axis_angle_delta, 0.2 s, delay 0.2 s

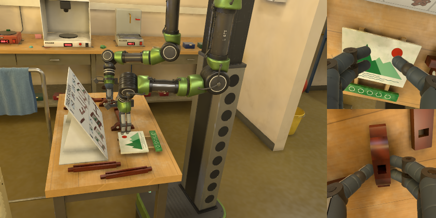R 360 -322 39, -1 -4 -100, -27 -96 4, 21, tips 0 -19 147, 12 19 147, -12 19 147. L 394 78 86, 2 8 -100, -7 -99 -8, 31, tips 0 24 145, 12 -24 147, -12 -23 147. Base. Camera 704 1096 721, -39 -81 -45, -91 40 8

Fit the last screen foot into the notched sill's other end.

right position: 0.0 -0.1 0.6; gripper: 0.3; thumb: 0.0 2.9 -1.7; index: 0.0 -2.4 -1.1; middle: 0.0 -2.4 -1.1
left position: 4.3 10.3 -1.3; rotation: -0.68 0.73 0.06 0.8; gripper: 3.3; thumb: 0.0 0.1 0.0; index: 0.0 -0.1 0.0; middle: 0.0 -0.1 0.0
base: 0.0 0.0 0.0
